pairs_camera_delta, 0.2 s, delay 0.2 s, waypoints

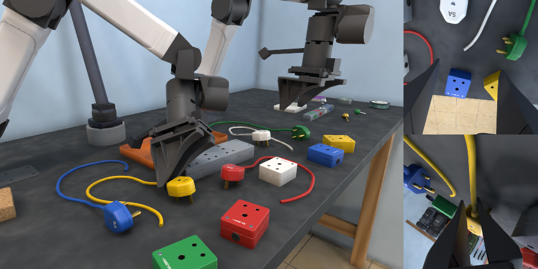R -67 84 487, 8 88 -47, 49 38 79, 16. L 220 -75 675, -5 95 30, 77 -16 62, 75. Camera 259, 0 -95 -32

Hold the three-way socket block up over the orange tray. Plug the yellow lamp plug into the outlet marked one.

R: position x=-1 y=-25 z=+6 rotation rx=+6.0 ry=+0.1 rz=-0.3 | L: position x=-33 y=+12 z=-12 rotation rx=-7.2 ry=+19.7 rz=+6.7
